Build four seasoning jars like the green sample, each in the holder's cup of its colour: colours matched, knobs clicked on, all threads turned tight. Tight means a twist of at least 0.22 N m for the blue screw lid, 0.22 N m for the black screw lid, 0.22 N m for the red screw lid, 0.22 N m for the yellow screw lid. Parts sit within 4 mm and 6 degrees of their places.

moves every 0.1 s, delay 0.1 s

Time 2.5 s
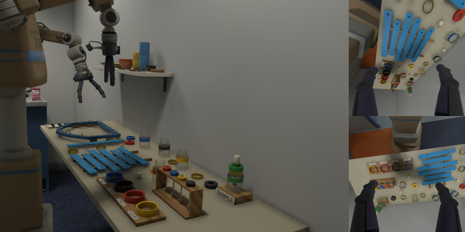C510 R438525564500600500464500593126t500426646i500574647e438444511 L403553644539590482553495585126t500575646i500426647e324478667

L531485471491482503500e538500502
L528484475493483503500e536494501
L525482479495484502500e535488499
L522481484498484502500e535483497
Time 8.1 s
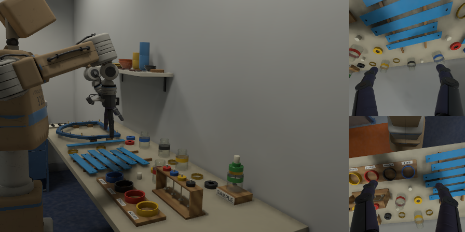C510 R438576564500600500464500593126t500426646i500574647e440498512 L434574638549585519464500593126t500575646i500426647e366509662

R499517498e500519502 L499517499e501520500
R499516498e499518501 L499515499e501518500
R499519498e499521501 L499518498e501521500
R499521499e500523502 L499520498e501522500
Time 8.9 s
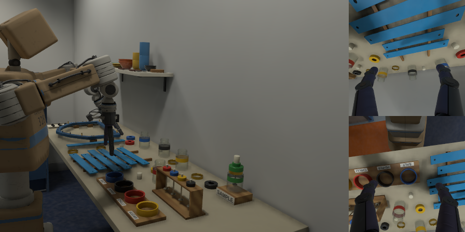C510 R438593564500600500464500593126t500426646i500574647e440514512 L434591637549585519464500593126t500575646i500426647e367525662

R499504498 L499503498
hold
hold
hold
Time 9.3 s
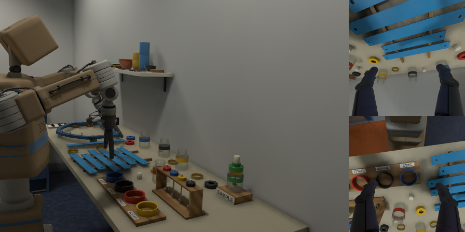C510 R438595564500600500464500593126t500426646i500574647e440517512 L434593637549585519464500593126t500575646i500426647e366528662

hold
hold
R512502494506493492500t500512500i500488500e510492483 L511503499t500488500i500512500e507498495
R526504488513485483500e518482465 L523506499e513493491
R536506482516480477500t500510499i500489499e520483456 L533508498t500489500i500511500e520491488
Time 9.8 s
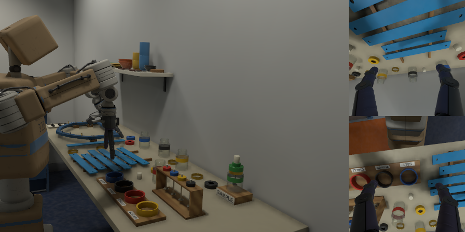C510 R438595564501600501463500593126t500426646i500573647e442516509 L435593638549585519464500593126t500574646i500426647e367528662

R539507481517479473500t500507499i500490499e520492457 L537509499t500493499i500510499e523493486
R532505485514482476500t500506500i500489500 L531508501500500500500t500494500i500511500e520497487
R521503490509488483500t500506500i500488500 L520505501t500495500i500511500e513501492
R510501495504494491500t500506500i500495500 L509502500t500494500i500505500e508505496
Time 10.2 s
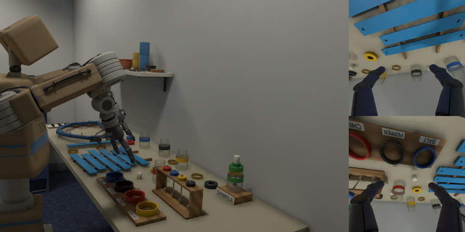C510 R456598559533589531435497576096t500442646i500555647e450512492 L450598638548586519464500593097t500558646i500445647e376524657

R502500497501498496500t500507500i500496500 Lt500493500i500505500
R499499498t500503500 Li500501500
Rt500508501i500479499 L499498499t500492501i500520499
Rt500501500i500499500 Lt500499500i500502500
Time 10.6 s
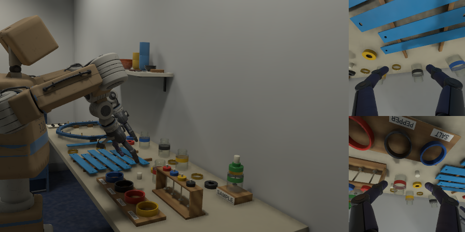C510 R459599558538585536431500572083t500449646i500548647e452512490 L453599639548585519464500593083t500551646i500451647e377525656

Rt500502500i500498500 Lt500499500
Ri500509500
R499498498
hold
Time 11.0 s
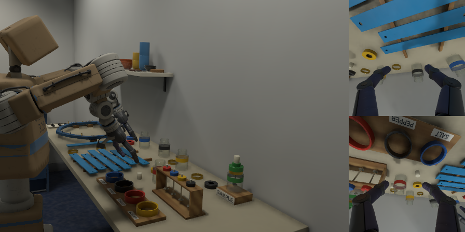C510 R459599558538585536431500573074t500452646i500542647e452512490 L453599639549585519464500593076t500548646i500455647e377525656

hold
hold
B502503502
B508511507
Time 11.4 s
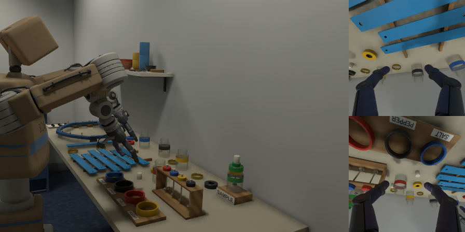C510 R459598557538585536431500573078t500452646i500547647e452512490 L453599639549585519464500593078t500548646i500454647e377525656

B517523514
B525534521
B531543527
B534547530
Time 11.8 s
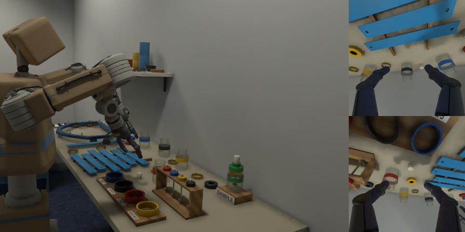C510 R461599575536585538428500569078t500452646i500547647e456512504 L451599656547585521460500591078t500548646i500453647e375526667

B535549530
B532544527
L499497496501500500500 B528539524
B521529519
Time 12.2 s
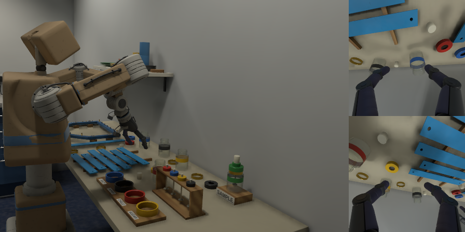C510 R462599607533585540422500563078t500452646i500547647e463512536 L445599687546585525452500588078t500548646i500453647e369525691

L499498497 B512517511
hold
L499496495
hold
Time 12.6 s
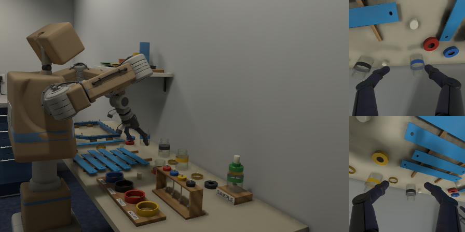C510 R462598617532585541421500561078t500452646i500547647e466512549 L443599696545585527450500586078t500548646i500453647e366525701

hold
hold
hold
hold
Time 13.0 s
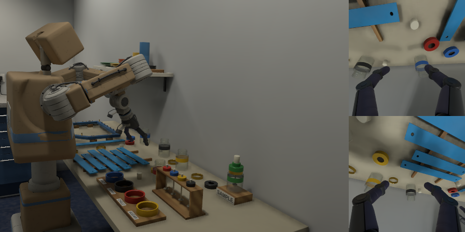C510 R462599617532585541421500561078t500452646i500547647e465512549 L443599697545585526450500586078t500548646i500453647e366525701

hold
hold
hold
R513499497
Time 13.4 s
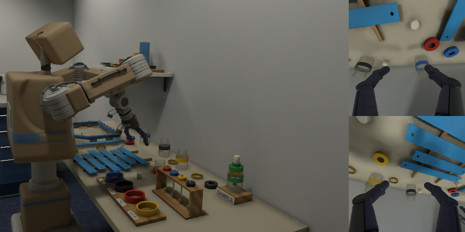C510 R462598617532585542421500561078t500452646i500547647e465512549 L443599696545585526450500586078t500548646i500453647e366525701

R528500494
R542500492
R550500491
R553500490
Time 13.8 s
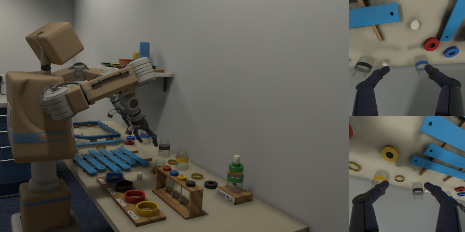C510 R476599616532585541421500561078t500452646i500547647e470515543 L443599696545585526450500586078t500548646i500453647e366525701

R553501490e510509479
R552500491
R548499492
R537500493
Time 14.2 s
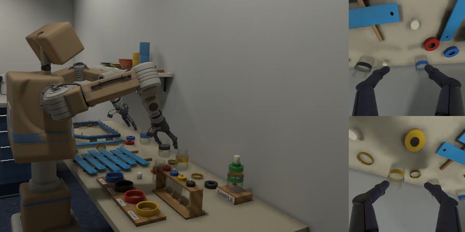C510 R498600613531585541421500561078t500452646i500547647e475518533 L443599696545585527450500586078t500548646i500453647e366525701

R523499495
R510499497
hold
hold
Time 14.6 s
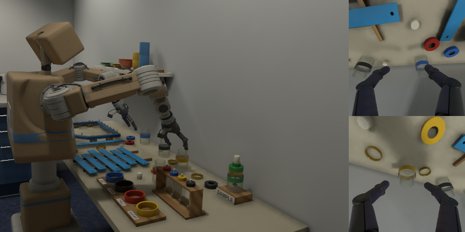C510 R508600612532585541421500561078t500452646i500547647e476521531 L443599696545585527450500586078t500548646i500453647e366525701

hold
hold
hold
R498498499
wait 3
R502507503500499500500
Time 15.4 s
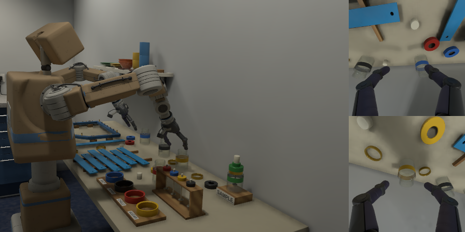C510 R507600612532585541421500561078t500452646i500547647e476521531 L443599696545585527450500586078t500548646i500453647e366525701

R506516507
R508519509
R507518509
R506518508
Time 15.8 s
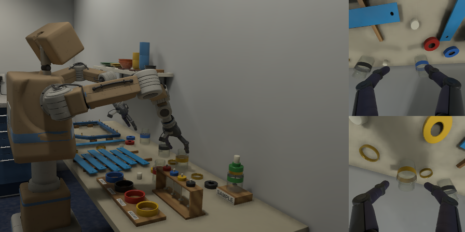C510 R509606615531585542420500560078t500452646i500547647e476525535 L443599696545585527450500586078t500548646i500453647e366525701

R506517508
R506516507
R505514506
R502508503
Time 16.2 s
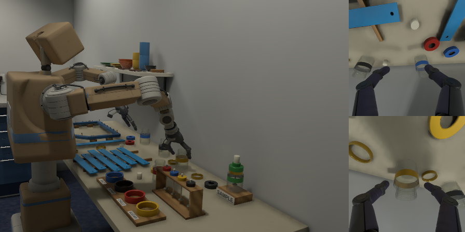C510 R512613619531585542420500560078t500452646i500547647e476531540 L443599696545585527450500586078t500548646i500453647e366525701

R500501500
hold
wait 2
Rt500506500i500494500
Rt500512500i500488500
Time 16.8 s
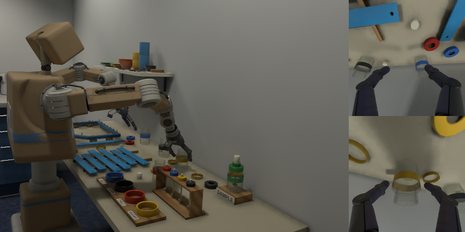C510 R513616620531585542420500560078t500452646i500547647e476533542 L443599696545585527450500586078t500548646i500453647e366525701

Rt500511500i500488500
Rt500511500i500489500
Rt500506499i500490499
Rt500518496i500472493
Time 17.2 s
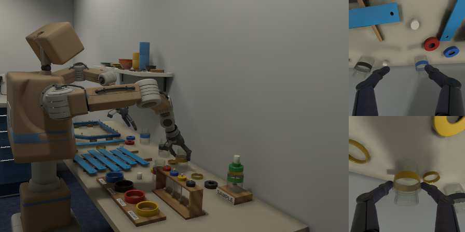C510 R513616620532585542420500560058t500462647i500537647e476533542 L443599696545585526450500586078t500548646i500453647e366525701

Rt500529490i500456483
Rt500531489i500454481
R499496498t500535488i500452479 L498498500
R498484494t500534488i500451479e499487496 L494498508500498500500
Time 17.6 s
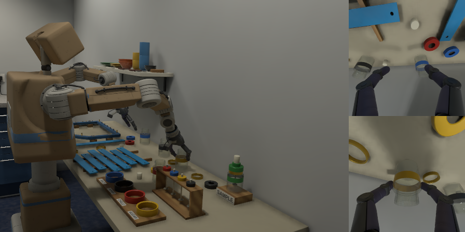C510 R513616620531585542420500560054t500465646i500536646e476533542 L443599696545585526450500586078t500548646i500453647e366525701

R496469488e500478489 L488498518500496500500
R495460480e501474479 L482498529500493500500
R495458472 L478498537500491500500
R497456469 L476498540500490500500
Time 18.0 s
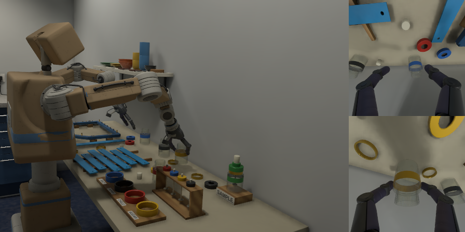C510 R512608616532585542420500560054t500465646i500536646e476525536 L440599702544586528446500584078t500548646i500453647e360526704

R498457467 L475499541500490501500
R498457467 L475499542500491500500
R498458468 L475498542500491500500
R498462472e492480476 L475498542501490500500e482502503
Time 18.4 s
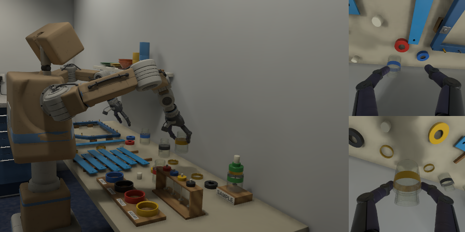C510 R512588602532585542420500560054t500465646i500536646e476515521 L428599722538586534434500575078t500548646i500453647e349529707

R498469477 L475498541501490500500e485500502
R499483486 L478498537501491499500
L481499532501492499500
L486498523501494500500
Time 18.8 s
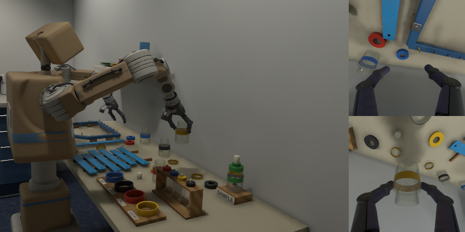C510 R512576593532585542420500560054t500465646i500536646e473508512 L417599739534586539424500565078t500548646i500453647e341530708

R499498499 L491498513501496500500
L496498505
hold
hold
